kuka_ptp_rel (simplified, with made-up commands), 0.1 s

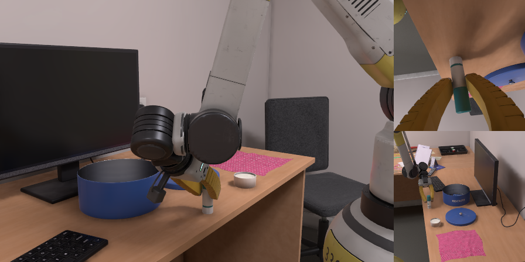R joints 12 44 165 -47 110 -73, 345 -250 52, -47 -61 -64, 79 -61 0, 23. Torso joints 25. Camera 486 492 332, -15 -97 -18, -99 16 0

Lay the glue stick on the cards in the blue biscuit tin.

PTP_REL {A1 0.13, A2 -0.45, A3 -0.23, A4 0.28, A5 -0.29, A6 0.11}
GRIP(17.1)
